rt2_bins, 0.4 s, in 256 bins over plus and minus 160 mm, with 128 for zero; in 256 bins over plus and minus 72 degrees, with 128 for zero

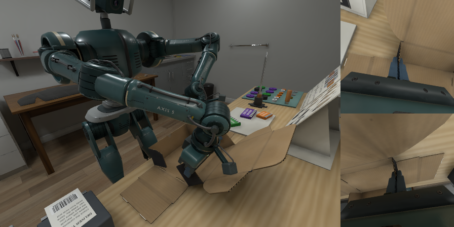R 547 -101 865, -35 -1 -94, 3 -100 0, 2. L 526 128 865, 58 3 -82, 3 -100 -1, 2. Base. Camera 773 -396 1224, -64 65 -41, 73 68 -5

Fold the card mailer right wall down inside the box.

0 128 128 128 128 128 128 255 128 128 128 128 128 128 154 128 128 128
